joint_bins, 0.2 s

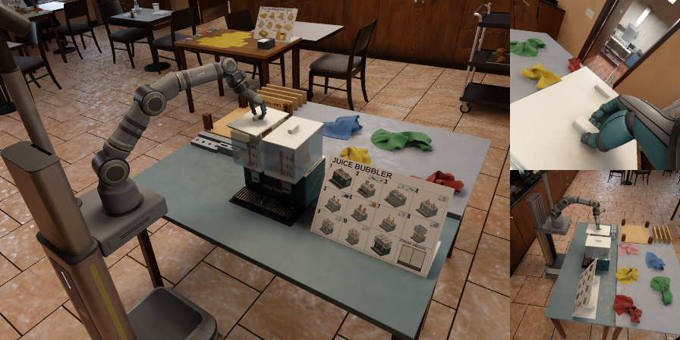R joints 18 38 3 53 -33 72 79, 583 -236 364, 15 5 -99, 5 -100 -4, 13, tips 14 27 105, 18 53 105, 4 52 105. Torso joints 575. Base. Camera -464 -1077 1005, 64 54 -55, 61 -79 -7

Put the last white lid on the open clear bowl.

127 139 129 113 129 134 124 0 128 128 128 128 128 128 128 128 128 128 128 128 128
